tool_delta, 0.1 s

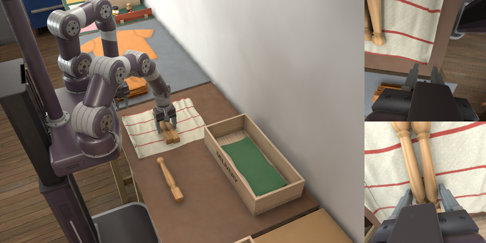R -143 1102 1203, 0 100 0, 93 0 37, 70. L -359 1037 1306, 0 100 0, -93 0 -37, 35. Base. Camera 1923, -4 66 75, 100 6 0

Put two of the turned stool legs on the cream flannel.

R500500499500500500506 L500500500500500500500
